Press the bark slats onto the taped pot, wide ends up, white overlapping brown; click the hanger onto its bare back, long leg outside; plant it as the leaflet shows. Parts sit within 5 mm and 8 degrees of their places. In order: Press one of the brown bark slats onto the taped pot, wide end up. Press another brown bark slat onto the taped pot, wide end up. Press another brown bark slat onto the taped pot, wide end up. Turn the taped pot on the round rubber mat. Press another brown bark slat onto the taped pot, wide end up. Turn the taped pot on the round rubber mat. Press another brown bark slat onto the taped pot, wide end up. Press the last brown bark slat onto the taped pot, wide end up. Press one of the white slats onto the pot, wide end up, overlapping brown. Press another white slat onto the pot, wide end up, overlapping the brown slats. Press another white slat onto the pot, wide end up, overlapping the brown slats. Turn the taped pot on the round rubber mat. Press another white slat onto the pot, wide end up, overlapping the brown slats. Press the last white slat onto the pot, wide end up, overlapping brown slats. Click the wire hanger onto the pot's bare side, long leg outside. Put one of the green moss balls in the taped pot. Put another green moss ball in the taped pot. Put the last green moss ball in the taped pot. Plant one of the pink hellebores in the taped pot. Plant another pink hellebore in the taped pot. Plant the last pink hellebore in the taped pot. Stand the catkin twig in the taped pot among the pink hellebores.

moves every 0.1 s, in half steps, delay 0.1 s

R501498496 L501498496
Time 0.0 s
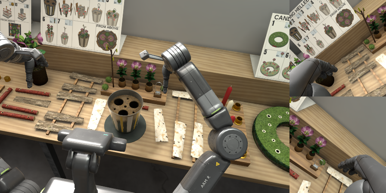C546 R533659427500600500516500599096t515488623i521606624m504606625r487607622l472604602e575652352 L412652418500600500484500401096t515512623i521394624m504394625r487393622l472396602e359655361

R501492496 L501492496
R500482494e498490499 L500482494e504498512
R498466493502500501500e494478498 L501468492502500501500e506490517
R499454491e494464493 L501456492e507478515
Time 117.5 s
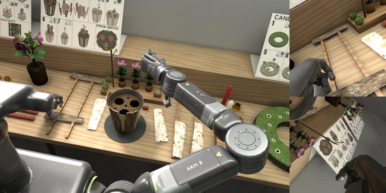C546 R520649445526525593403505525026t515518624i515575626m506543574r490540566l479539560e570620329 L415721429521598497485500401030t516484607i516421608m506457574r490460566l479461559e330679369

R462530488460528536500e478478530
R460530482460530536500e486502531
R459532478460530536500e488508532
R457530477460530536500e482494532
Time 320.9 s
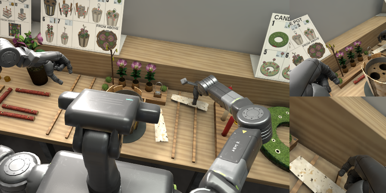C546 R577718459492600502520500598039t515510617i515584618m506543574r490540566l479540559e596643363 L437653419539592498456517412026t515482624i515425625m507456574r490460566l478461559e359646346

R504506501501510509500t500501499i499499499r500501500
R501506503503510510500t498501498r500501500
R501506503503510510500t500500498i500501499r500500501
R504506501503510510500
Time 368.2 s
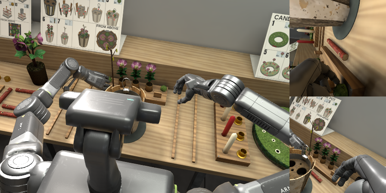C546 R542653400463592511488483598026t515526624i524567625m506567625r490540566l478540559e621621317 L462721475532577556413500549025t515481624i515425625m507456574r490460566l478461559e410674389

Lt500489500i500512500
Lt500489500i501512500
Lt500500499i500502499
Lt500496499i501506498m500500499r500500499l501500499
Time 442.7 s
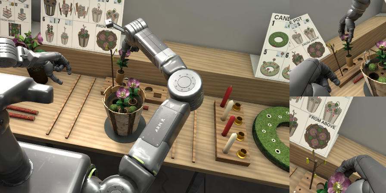C546 R488657461469595501516505599029t515525624i524570625m506568625r490542558l478541552e540616369 L436653418539592497456516411022t515479624i515428625m506457574r490459566l479461559e336648389

R477412421503488514500e535472453
R477426410503486497500e527466452
R481448403503488482500e518462453
R489476406503490469500i499497500m500498499e512460457
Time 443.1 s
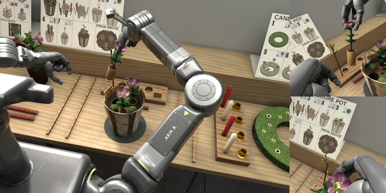C546 R484640445461592500509504600029t515525624i524570625m506568625r490542558l478541552e548610358 L436654418539592497456516411022t515479624i515428625m506457574r490459566l479461559e336649389

R496504415503492465500e507466464
R500530438501494468500
R502546462500496478500
R503554482
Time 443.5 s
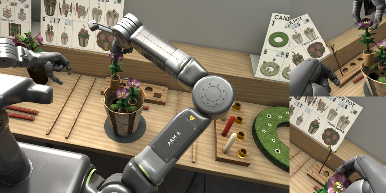C546 R483640429482598501504500600029t515525624i524570625m506567624r490542558l478541552e550603351 L436653418539592497456516411022t515479624i515428625m506457574r490459566l479461559e336648389

R501554492499500497500
R501548498
R501538498
R501526498
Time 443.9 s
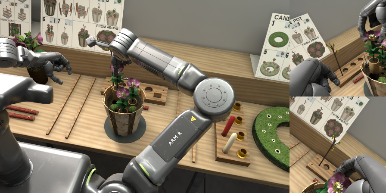C546 R484651427486599500503500600029t515525624i523570625m506567624r490542558l478541552e552606352 L436653418539592497456516411022t515479624i515428625m506457574r490459566l479461559e336648389

R500518496
R499508497
hold
R501498498
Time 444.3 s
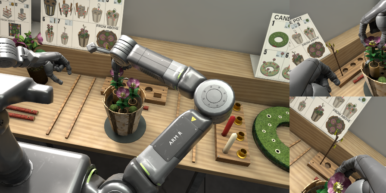C546 R484655427486599500503500600029t515525624i523570625m506567624r490542558l478541552e552608352 L436653418539592497456516411022t515479624i515428625m506457574r490459566l479461559e336648389

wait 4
R499496497
hold
hold
hold
R499500497e496492499
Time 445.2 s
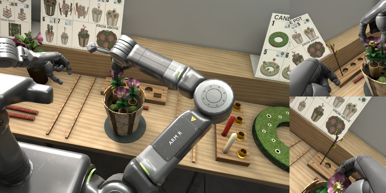C546 R484655427486599500503500600029t515525624i523570625m506567624r490542558l478541552e552608352 L436653418539592497456516411022t515479624i515428625m506457574r490459566l479461559e336648389

R497502497
R496506499
R496512499503500499500
R498516499
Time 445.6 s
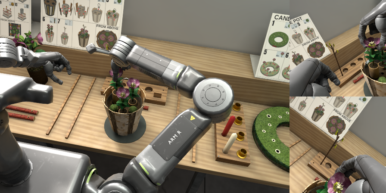C546 R483656427486599500503500600029t515525624i523570625m506567624r490542558l478541552e552607352 L436653418539592497456516411022t515479624i515428625m506457574r490459566l479461559e336648389

R499520497
R499524497
R501528498
R503530499
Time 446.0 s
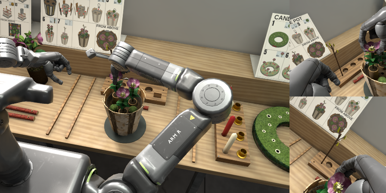C546 R483661427487599501503499600029t515525624i523570625m506567624r490542558l478541552e552609353 L436653418539592497456516411022t515479624i515428625m506457574r490459566l479461559e336648389

R503530499
R501528498
R501522498
R501514498
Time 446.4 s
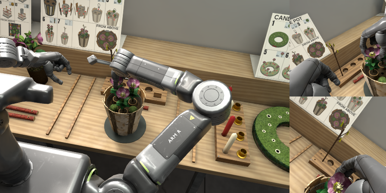C546 R483668428486599501503499600029t515525624i523570625m506567624r490542558l478541552e553612355 L436653418539592497456516411022t515479624i515428625m506457574r490459566l479461559e336648389

R501508496
hold
hold
hold
Rt500502500i500499500 L505502508500496500500t500499500i500501500
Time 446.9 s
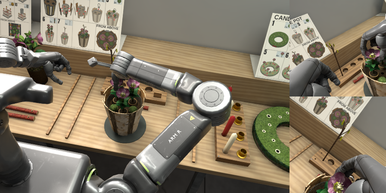C546 R483669427486599502503499600028t515525624i523570625m506567624r490542558l478541552e553613355 L436653418539592497456516411022t515479624i515428625m506457574r490459566l479461559e336648389

Rt500499500i500499500m500499500 L513506522499490497500t500495499i500504499m500500499r500500499
Ri500501500m500501500 L523514541496482494500t500498500i500502500m500500501r500501500
Rt500499500i500502500m500502500 L531520559495476490500m499500500
Rt500498500i500503500m500503500 L540528575494470487500t500496500i500504500m500500499r500500499l500499499e541518526
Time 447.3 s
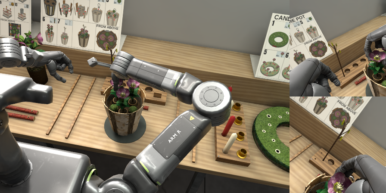C546 R483669427486599501503499600030t515523624i524570625m506567624r490542558l478541552e553613355 L438655423541591499462515409018t515476624i515430625m506457574r490460566l479461559e338649391

Rt500497500i500503500m500503500 L544530585493466485500t500501500i500499500m500499500r499500500l500500501e547518529
Rt500490500i500508500m500510501r500500502l500499502e496494499 L547532591493464485500t500496499i500504499m500500499r500500499l500499500
Rt500485500i500513500m500515501r500500504l501498503 L547530591493462485500t500500501i499500500m500500501r500500501l500500501
Ri500513500m500515501r500499503l500498506 L548530589493462485500t500497500i500504500r500500499
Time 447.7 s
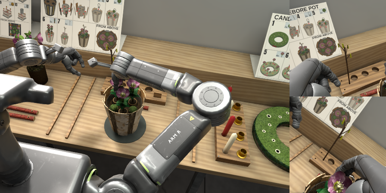C546 R483670427487599501503499600038t514520624i524574625m506572624r490542558l478541553e553613355 L447661440549587504485513402017t515475624i515431625m506456573r490460566l479461559e348653397

Rr500500502 L548532589493462485500t501494499i501507499m500500497r500500497l500500498
Rt501496500m500505500r500500502 L547532591493462485500t500501500i500500501m500500501r500500501l501500500
R498494499r500500502l501500502 L546532588493462485500i500498500r500500501l500500501
R499488497r500500502 L544528581495466485500t499504501i499496501l500500501
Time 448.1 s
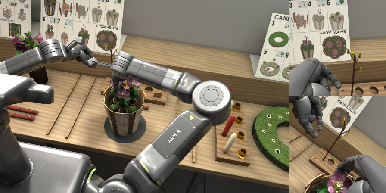C546 R483669427486599501503499600064t515507624i524587625m507586625r490541562l478539558e553612355 L457668459556582512511507401009t516471624i516436625m506457572r490460564l479461558e363658402

R499478497r500500502 L538524570496470488500e569506511
R499462497r500500502 L526516550497478490500e553500507
R501448496 L516508532498484493500e535500503
R512442492501498503500 L507502515
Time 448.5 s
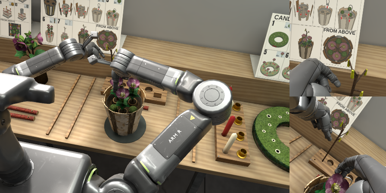C546 R483666427486599501503499600066t515506624i524587625m507587625r490541564l479539560e552611354 L465673474559578521532501405015t515475624i515432626m506457574r490460566l478461559e376659405

R527444485504496506500r500499501
R557454475508492512500
R583468463511488517500
R603484454514488520500
